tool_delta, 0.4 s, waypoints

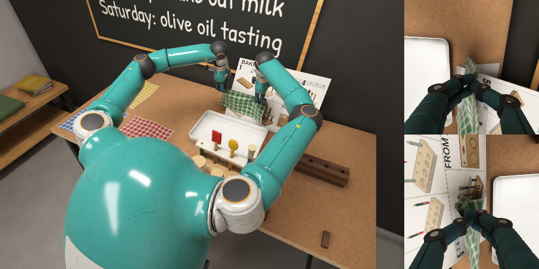R 268 654 867, 17 94 28, -44 33 -84, 0, tips 0 -5 146, 12 -4 144, -12 6 148. L 104 653 954, 17 94 29, 45 -33 83, 0, tips 0 5 145, 12 -3 147, -12 -5 147. Base. Camera 828, 0 71 70, 100 0 0

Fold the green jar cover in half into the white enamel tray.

R499519529500500500500t500530480i500485491m500473484 L501480531500500500501t500472482i500523486m500523487 B500500500
